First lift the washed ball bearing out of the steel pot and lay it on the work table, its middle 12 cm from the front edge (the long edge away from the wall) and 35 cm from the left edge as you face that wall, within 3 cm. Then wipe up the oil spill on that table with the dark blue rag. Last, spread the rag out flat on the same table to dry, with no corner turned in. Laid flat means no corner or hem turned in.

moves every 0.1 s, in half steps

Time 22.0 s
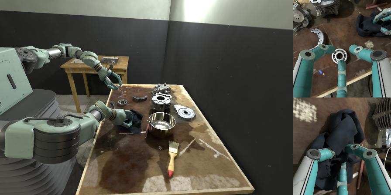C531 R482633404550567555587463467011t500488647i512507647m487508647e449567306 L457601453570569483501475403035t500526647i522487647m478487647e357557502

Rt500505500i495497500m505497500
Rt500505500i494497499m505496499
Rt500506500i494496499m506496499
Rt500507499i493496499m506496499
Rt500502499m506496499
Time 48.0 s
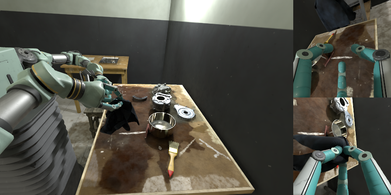C531 R477569356560556557580459456002t500492648i507506648m492507648e436543254 L453593404548531418414498449043t500529647i526485647m474485647e370570498

R492484491500476500500 L505492479483506520500t500491497i490506496m510506496
R489480488500468500500 L508490470476510526500t500498499i498501499m502501499
R489476486500462500500 L506490466471512531500t500493498i492505497m509505497
R489474486500462500500 L508490465470512532500t500502501i502498502m498499502e540538478
R490474487500460500500 L508490465471512531500t500497499i495502499m504503499e540534478
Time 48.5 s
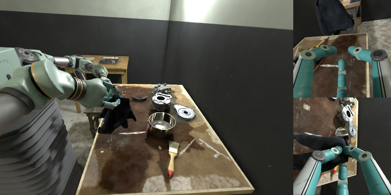C531 R475565354545557569588459477002t500492648i507506648m492507648e432543247 L454591398536523410414472458029t500523645i519489645m481489645e376576495

R489472488501460499500 L509488466471512531500t500503502i504498503m496498503
R489474488501460499500 L508488465471512531500m497498502
R489474488501460499500 L506490466470512532500i504498502
R489476488500460500500 L506490466470512532500m498499500
R487474490500460500500 L506490466468512531500
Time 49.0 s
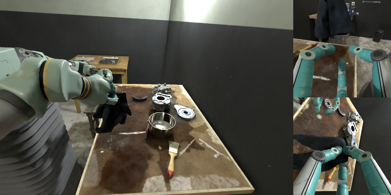C531 R473560352523556580591459503002t500492648i507506648m492506648e430545244 L456589391524510403421445475035t500526647i522487647m478487647e384584490

R486474491500460500500 L508490465470512532500
R486474491500460500500 L508490465470512532500
R487474490500460500500 L508490465471512531500
R487476490500460500500 L508492465471512531500
R489476491500460500500 L506492466471512531500
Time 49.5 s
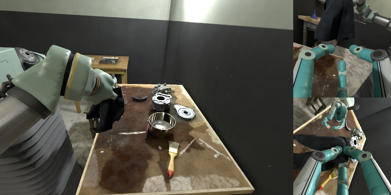C531 R470555350499556583586459529002t500492648i506506648m492506648e432546247 L458587383515492401435424496035t500526647i522487647m478487646e390593482

R489476491500462500500 L506490466471512531500
R490478493501468499500 L505492473474510525500
R492480494501476499500m529482477 L505494479480508519500
R492488497501484499500 L500494489
R494494500500492500500 L499494493
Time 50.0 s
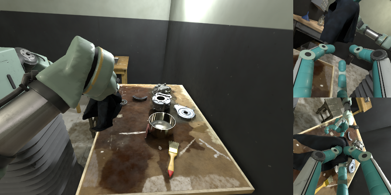C531 R468551349483556581579458545002t500492648i506506648m492506648e435546252 L459585379510479403448416512035t500526647i522487647m478487646e394600475

L497496497499500501500
R497498500
hold
hold
hold
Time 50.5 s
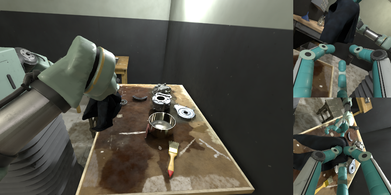C531 R468551349482556581579458546002t500492648i506506648m492506648e436546252 L459585378511479403448415513035t500526647i522487647m478487646e394601475

hold
hold
hold
hold
hold
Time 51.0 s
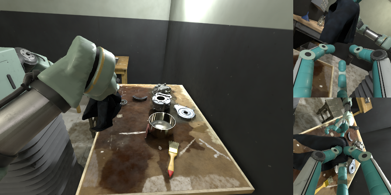C531 R468551349482556581579458546002t500492648i506506648m492506648e436546252 L459585378511479403448415513035t500526647i522487647m478487646e394601475

hold
hold
hold
hold
hold
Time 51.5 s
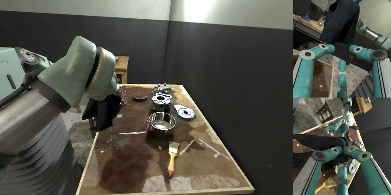C531 R468551349482556581579458546002t500492648i506506648m492506648e436546252 L459585378511479403448415513035t500526647i522487647m478487646e394601475

hold
hold
L496492493500502500500t500498500i498501500m501500500
L495488483t500497499i496502499m503501499
L493478467500506500500t500492497i490506496m510505496
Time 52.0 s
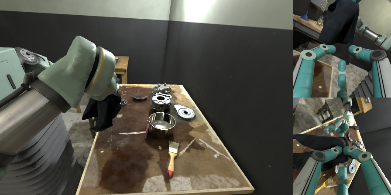C531 R468551349482556581579458546002t500492648i506506648m492506648e436546252 L458584377510479403449415513031t500524646i520488646m479488646e395600475

L492474457500508500500t500498499i497501499m502501499
L491468450501510499500t500493498i491505496m508505497e540486481
L491472450501508499500t500502502i503498502m497499503
L494474453500506500500t500497499i496503498m504503499
L496482459t500504502i505497503m496498503
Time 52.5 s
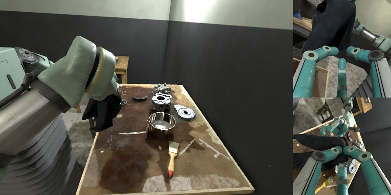C531 R468551349482556581579458546002t500492648i506506648m492506648e436546252 L457579367504479402449415516020t500519645i515492644m484491645e401599471

L499484465
L499488467
L499490473
L499492479
L499494487
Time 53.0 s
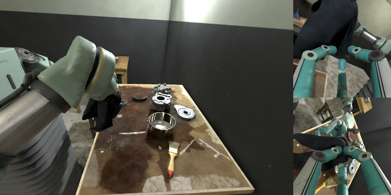C531 R468551349482556581579458546002t500492648i506506648m492506648e436546252 L457577361504479402450415516027t500522647i519489647m481489647e405599468

hold
hold
hold
hold
hold
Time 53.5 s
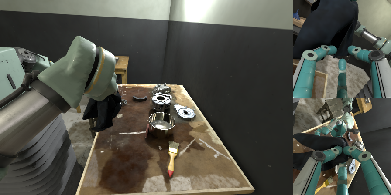C531 R468551349482556581579458546002t500492648i506506648m492506648e436546252 L458577360504479402450415516027t500522647i519489647m481489647e406599467

hold
hold
hold
hold
hold
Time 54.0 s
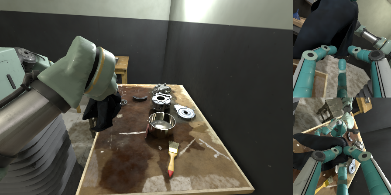C531 R468551349482556581579458546002t500492648i506506648m492506648e436546252 L458577360504479402450415516027t500522647i519489647m481489647e406599467

hold
hold
hold
hold
hold
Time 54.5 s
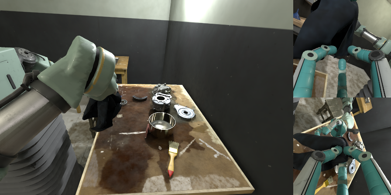C531 R468551349482556581579458546002t500492648i506507648m492506648e436546252 L458577360504479402450415516027t500522647i519489647m481489647e406599467

hold
hold
L500496500t500495500i495503500m505503500
L503494500
L507492502t500495500m505503500
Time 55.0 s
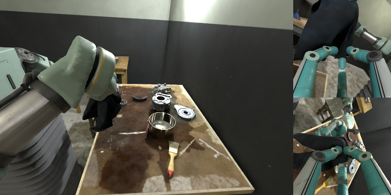C531 R468551349482556581579458546002t500492648i506507648m492506648e436546252 L458577360504479402450415516019t500518647i515491647m485491647e406599467

L510492502t500495500i495503500m506503500
Lt500495500i495503500m505503500
Lt500495500i495503500m506503500
L499498501t500495500i495503499m506503499
Lt500495500i495503499m506503499
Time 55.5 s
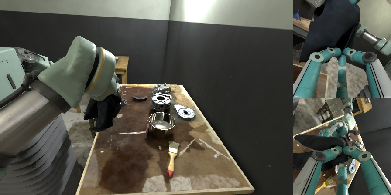C531 R468551349482556581579458546002t500492648i506507648m492506648e436546252 L459576361504479402449415516004t500511647i509495647m492495647e407598467

Lt500495500i495503500m506503500
Lt500495500m505503500
Lt500494499i494503499m506503499
Lt500493499i492504498m507504498
Lt500494499i496502498m505503498
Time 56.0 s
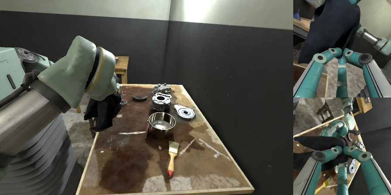C531 R468551349482556581579458546002t500492648i506507648m492506648e436546252 L459576361504479402450415516000t500508649i508496649m494496649e407598467

Lt500486493i482510489m518511488
Lt500475484i469518475m531518474
Lt500469477i461523463m539522462
Lm538521463
hold
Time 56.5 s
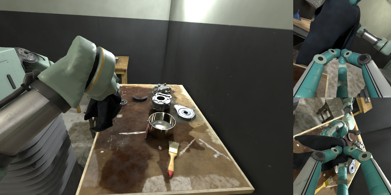C531 R468551349482556581579458546002t500492648i506507648m492506648e436546252 L460576361504479402450415516000t500505647i506493649m495498648e407598467

hold
hold
hold
hold
hold
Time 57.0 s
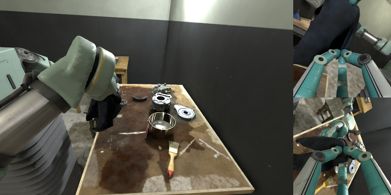C531 R468551349482556581579458546002t500492648i506506648m492506648e436546252 L459576361504479402450415516000t500504647i505492649m494498649e407598467

hold
hold
hold
hold
hold
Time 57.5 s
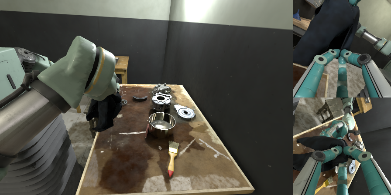C531 R468551349482556581579458546002t500492648i506506648m492506648e436546252 L459576361504479402450415516000t500504647i506493650m494497649e407598467

hold
Li463525462
hold
hold
hold
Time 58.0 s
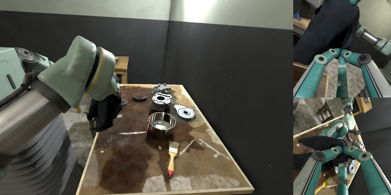C531 R468551349482556581579458546002t500492648i506506648m492506648e436546252 L459576361504479402450415516000t500504647i507494650m494497649e407598467

hold
hold
hold
hold
hold
